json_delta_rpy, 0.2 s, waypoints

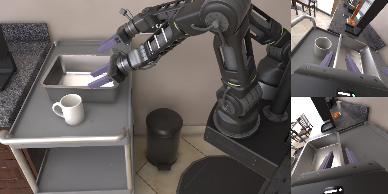R 721 205 991, 60 58 -55, 64 -76 -10, 48. L 550 395 990, 71 44 -55, 63 -74 22, 48. Camera -141 852 1573, 52 -57 -64, -74 -68 0

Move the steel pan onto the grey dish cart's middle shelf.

{"right": {"position": {"x": 9.3, "y": 11.0, "z": -16.2}, "rotation": {"roll": 0.0, "pitch": 0.1, "yaw": 0.4}, "grip": 0.39}, "left": {"position": {"x": 11.2, "y": 8.5, "z": -17.2}, "grip": 0.39}}
